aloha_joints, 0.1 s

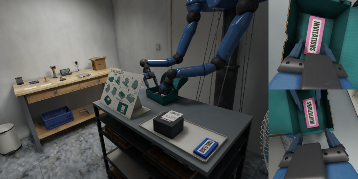R joints 17 16 79 32 -106 -104, 508 -225 84, -3 54 -84, 100 5 0, 82. L joints -25 17 71 27 -74 -65, 499 -89 37, 3 -50 -87, -100 -6 0, 68. Torso joints 830. Base. Camera 1144 865 500, -37 -87 -33, -90 42 -9
[-0.438, 0.299, 1.235, 0.474, -1.298, -1.143, 0.72, 0.289, 0.284, 1.384, 0.555, -1.843, -1.808, 0.87, 0.830, 0.000, 0.000, 0.000]

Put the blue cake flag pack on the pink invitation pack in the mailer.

[-0.437, 0.307, 1.226, 0.474, -1.300, -1.142, 0.72, 0.280, 0.282, 1.356, 0.536, -1.815, -1.813, 0.87, 0.829, 0.000, 0.000, 0.000]
